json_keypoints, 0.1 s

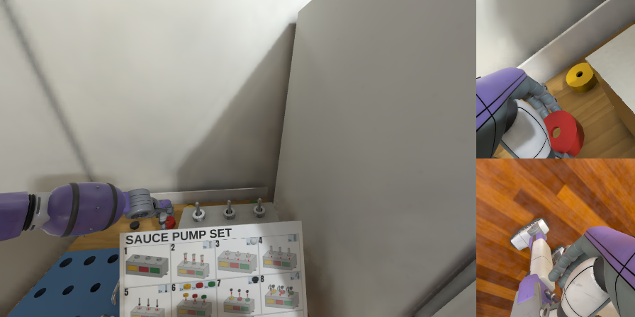R -28 -214 491, 75 43 -50, -60 12 -79, 30, tips 15 25 124, 21 69 125, 4 69 126, -12 70 122. L 567 386 838, 0 1 -100, -96 -28 -1, 49, tips 15 -14 124, 24 -78 125, 6 -78 125, -10 -40 59. Base. Camera 172 18 1355, 88 17 -45, 20 -98 0
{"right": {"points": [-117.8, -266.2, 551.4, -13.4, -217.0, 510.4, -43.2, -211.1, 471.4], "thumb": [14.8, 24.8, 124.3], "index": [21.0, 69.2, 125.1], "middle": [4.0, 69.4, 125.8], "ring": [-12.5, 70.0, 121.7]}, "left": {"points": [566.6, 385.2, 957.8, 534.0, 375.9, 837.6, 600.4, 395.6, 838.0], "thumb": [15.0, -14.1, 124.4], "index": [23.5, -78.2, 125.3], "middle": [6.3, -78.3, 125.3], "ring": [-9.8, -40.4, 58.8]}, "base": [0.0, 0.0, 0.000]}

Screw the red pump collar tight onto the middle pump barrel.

{"right": {"points": [-118.0, -266.1, 551.3, -13.5, -216.9, 510.3, -43.5, -211.0, 471.2], "thumb": [14.6, 24.5, 124.3], "index": [21.0, 69.1, 124.8], "ring": [-12.5, 70.3, 121.8]}, "left": {"points": [567.9, 373.2, 1009.8, 541.7, 364.9, 889.9, 593.2, 382.2, 889.7], "thumb": [16.0, -31.9, 122.2], "index": [22.6, -69.0, 124.2], "middle": [6.3, -69.0, 123.3], "ring": [-9.8, -41.3, 56.6]}, "base": [-0.2, 0.1, 0.000]}
